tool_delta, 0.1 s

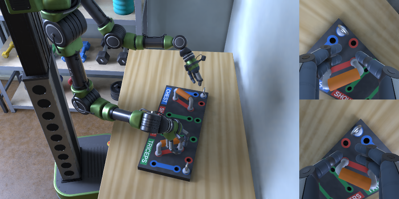R 126 1163 833, 35 93 -9, -78 23 -58, 23, tips 0 -21 144, 12 19 146, -12 20 146. L 246 1166 1262, 32 94 -9, 38 -22 -90, 25, tips 0 21 145, 12 -22 146, -12 -21 146. Base. Camera 2122, -1 72 70, 100 1 0

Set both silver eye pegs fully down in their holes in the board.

R519504514500498525505t500497501i500503501m500503501 L519496513499498475503t500503500i500499501m500499501 B500500500
